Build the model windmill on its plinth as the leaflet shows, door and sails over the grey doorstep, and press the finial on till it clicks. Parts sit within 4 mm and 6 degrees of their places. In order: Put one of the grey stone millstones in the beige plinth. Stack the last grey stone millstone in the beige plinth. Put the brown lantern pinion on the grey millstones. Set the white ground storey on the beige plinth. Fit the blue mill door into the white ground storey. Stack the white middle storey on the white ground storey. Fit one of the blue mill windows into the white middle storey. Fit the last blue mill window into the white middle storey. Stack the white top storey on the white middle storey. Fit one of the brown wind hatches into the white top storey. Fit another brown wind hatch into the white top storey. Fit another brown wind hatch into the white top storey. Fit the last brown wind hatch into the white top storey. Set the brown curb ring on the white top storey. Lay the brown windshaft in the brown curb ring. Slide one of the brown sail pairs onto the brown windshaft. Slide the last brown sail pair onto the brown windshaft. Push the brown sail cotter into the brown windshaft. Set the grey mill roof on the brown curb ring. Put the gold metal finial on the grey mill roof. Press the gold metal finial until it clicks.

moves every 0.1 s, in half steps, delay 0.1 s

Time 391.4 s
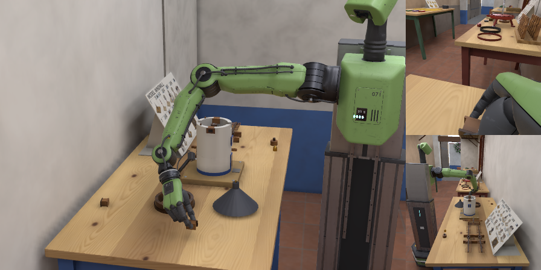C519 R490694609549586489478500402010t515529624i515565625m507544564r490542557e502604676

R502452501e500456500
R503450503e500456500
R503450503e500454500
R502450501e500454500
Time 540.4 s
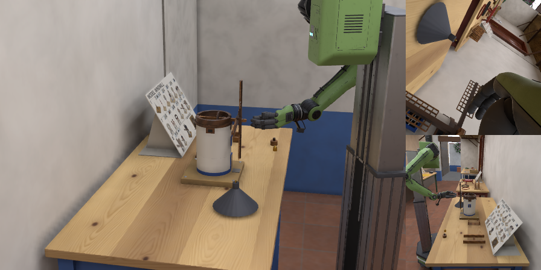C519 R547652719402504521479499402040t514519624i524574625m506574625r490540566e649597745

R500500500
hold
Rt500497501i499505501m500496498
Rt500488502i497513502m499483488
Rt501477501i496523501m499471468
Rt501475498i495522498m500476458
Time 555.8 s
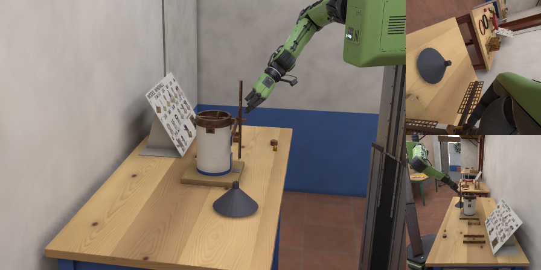C519 R539641719439577517475501403001t515535624i516557626m506545565r490542557e608569790

R498500501
hold
hold
R496502501499500502500
R492504502497498503500
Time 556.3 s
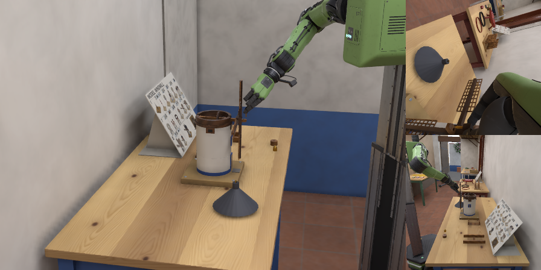C519 R539641719439578517474500403001t515535624i516557626m506545565r490542557e609570790

R492506502497496503500
R492504502497496503500
R494502502
hold
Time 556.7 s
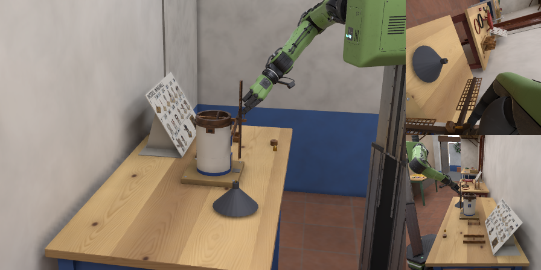C519 R537642719437577514476497403001t515535624i516557626m506545565r490542557e610572789

R500500500
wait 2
R500506500e502508499
R500514500e502514499
R500514500e500514500
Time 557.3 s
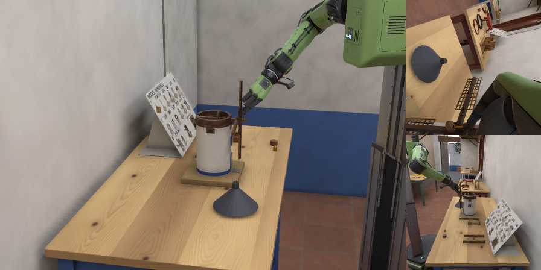C519 R537643720437576513476497403001t515535624i516557626m506545565r490542557e610572789

hold
hold
hold
hold
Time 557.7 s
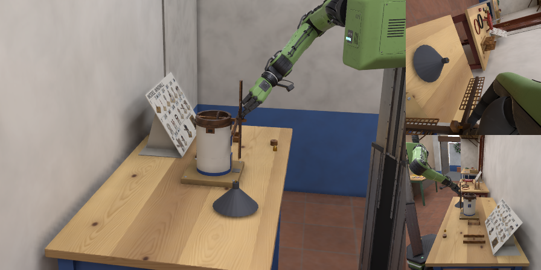C519 R537644720437576513476497403001t515535624i516557626m506545565r490542557e610574789

R500502500
R500508500e500510500
R499514498e498516501
R499514498e498514501
hold
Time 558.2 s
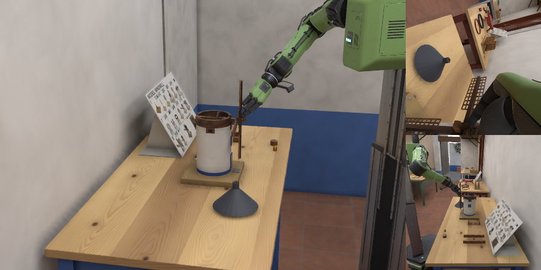C519 R537646720437576513476497403001t515535624i516557626m506545565r490542557e610576789

hold
hold
hold
Rt500506499i501493498
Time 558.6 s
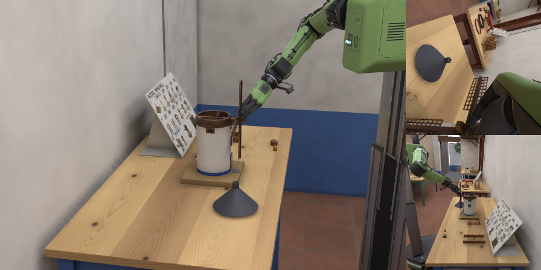C519 R537647719437576513476497403001t515535624i516557626m506545565r490542557e610576789

Rt500502499i500498499
Rt500499500i500501500
Rt500498500i500502500
Rt500497500i499503500
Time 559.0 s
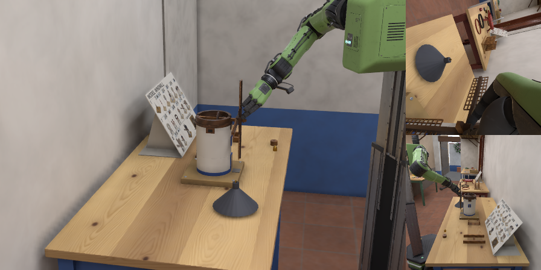C519 R537647720437576513476497403003t515534625i516558626m506545565r490542557e610576789

Rt500496500i499504500
Rt500493500i499509500m500500502r500499504
Rt500496500m500499507r500499505
Ri500505500r500498506
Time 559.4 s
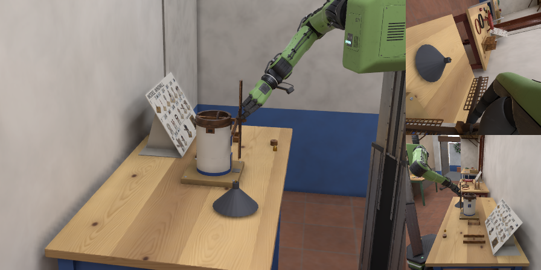C519 R537647720437576513476497403009t515529625i515562626m506545565r490542558e610576789

Rm500500504r500499505
Ri500499499m500500502
Rm500500502r500500502
Rr500500501
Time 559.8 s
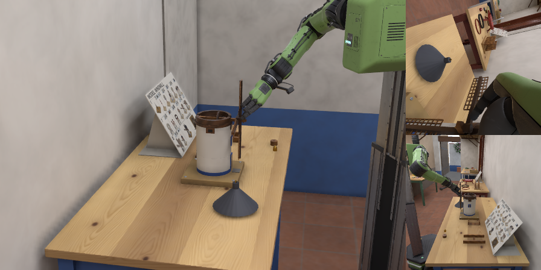C519 R537647720437576513476497403013t515527625i515567625m507544572r490540565e610576789

Rm500500502r500500501
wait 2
R502498499
R503496497502500499500
R505492494504502499500
R510486491505502496500
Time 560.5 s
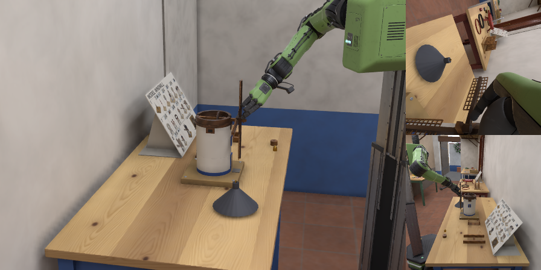C519 R537646719437576514476497403013t515527625i515567625m507544574r490540566e610576789

R515480487505504496500
R517480487506504498500
R516482489506504498500
R509488495
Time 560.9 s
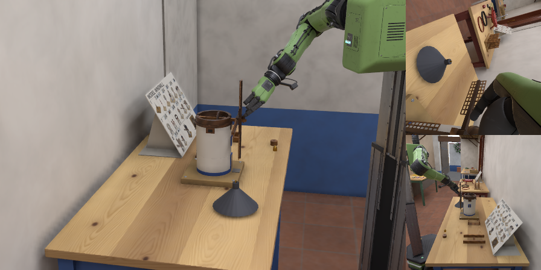C519 R540643717439577518474502404013t515527625i515567625m507544574r490540566e608574790

hold
R500500500
hold
hold
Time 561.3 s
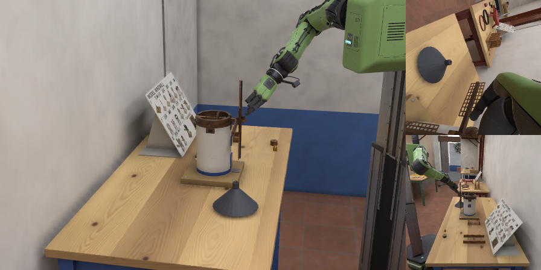C519 R541641717439577520473504404013t515527625i515567625m507544574r490540566e607573790

Rt500496501i500506502m499500505
Rt500484502i501516502m498505523
Rt500471501i504530501m497528544
Rt501468498i506528498m501552544
Rt500476496i504520497m502552527
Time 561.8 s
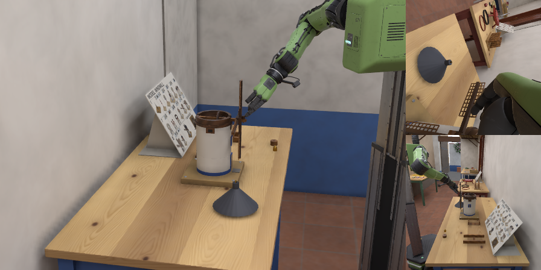C519 R541642717439577520473504404039t515512627i517584628m505548599r490540566e608574790

Rt500487497i505510497m501536508
Rm501518500
hold
hold
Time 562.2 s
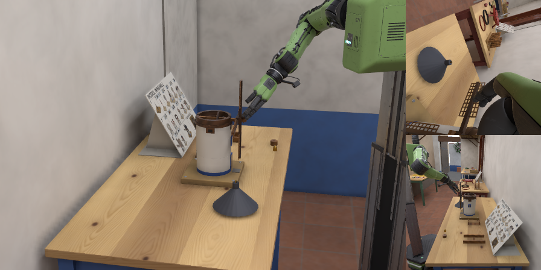C519 R541642717439577520473504404096t515488623i523601626m506603626r490540566e608574790

R506502500498502494500t500505502i500501500m500499500
R510502499492506488500t500515502i500493500m500490500
R511494488486508481500t500513501i500491500m500488500
R507480473479510477500t500511500i500490499m500488500
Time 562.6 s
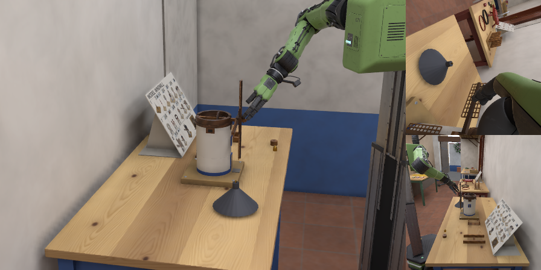C519 R542642717443580520471503404094t515492624i523600626m507603625r490540566e605571790

R493456456474508481500i500491499m500488500
R478436446473506485500i500489500m500488500
R464422448474506491500t500502498i500488500m500488500
R454418455476506495500t500509499i500488500m500488500
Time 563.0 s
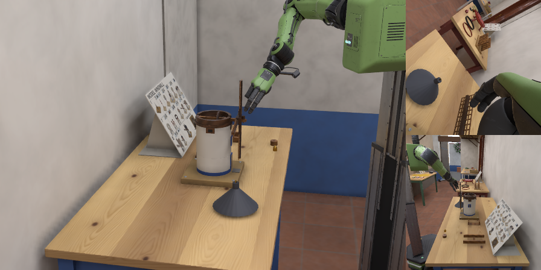C519 R542634708456590507465491407067t515504625i523586625m507587625r490540566e589556789

R451418460476506495500t500511500i500495500m500495500
R449420469477506492500t500512500i500495500m500495500
R433436492481512493500t500502500i500498500
R414456521487520491500t501512499i500491499m500491498r500500498
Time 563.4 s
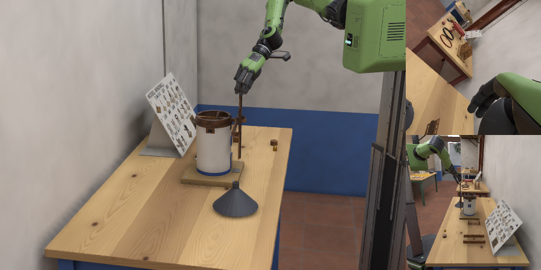C519 R532616699462592494460477411047t515514624i523576625m506577625r490540566e578537782

R407472544488524489500t500504500i500499500m500498500r499500500
R408484556490526488500t500503500i500499500m500498500r500500501
R413494567492528488500i500503501m500503501r500500501
R419502572494528485500i500502500
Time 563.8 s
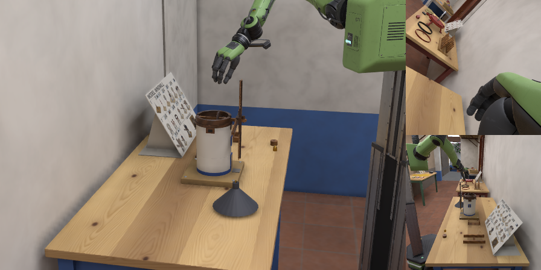C519 R513609706468595492444474421036t515521624i523572625m507572625r490540566e575526777

R427510578495528483500m500501500
R434516580494530481500
R444518579495528483500
R455518574497524484500
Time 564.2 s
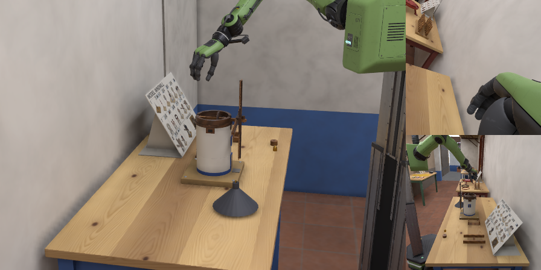C519 R497611722480598493426480436039t515520624i523574625m507573625r490540566e571523773

R471516557499518488500
R482512537500512492500
R491506519501508496500
hold
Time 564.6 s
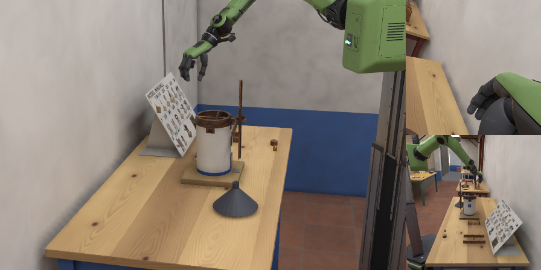C519 R490615735488599493416486448039t515520624i523574625m507573625r490540566e567524771

R500500500502500499500
hold
hold
hold
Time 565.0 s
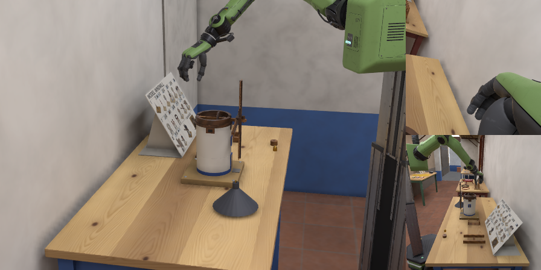C519 R489615736489599493415487448039t515520624i523574625m507573625r490540566e567524770

R501500498 B499500507
B496500520
B493500535
R501498496 B491500548
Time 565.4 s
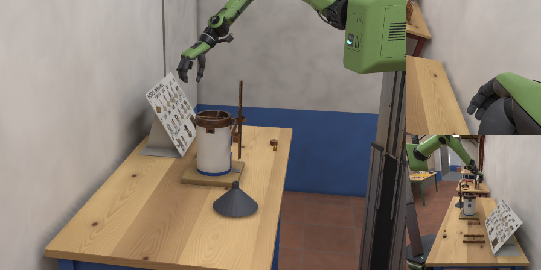C519 R488615730489599493417487445039t515520624i523574625m507573625r490540566e565524769

B489499560
B488499568
B486499572
R502498498 B486499575
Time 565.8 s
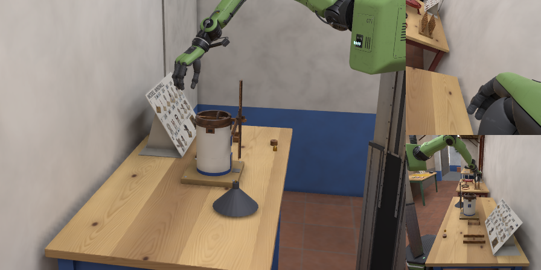C519 R485615702491599491428487431039t515520624i523574625m507573625r490540566e554524755

B486499575
B487499572
R500500500 B487499565
B489499556
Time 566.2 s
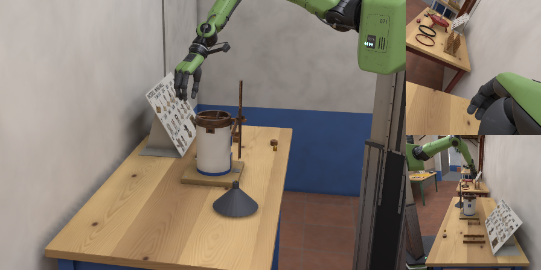C519 R487615669493599490445487417039t515520624i523574625m507573625r490540566e543523736

B492500544
B494500531
R500500502 B497500517
R497500503
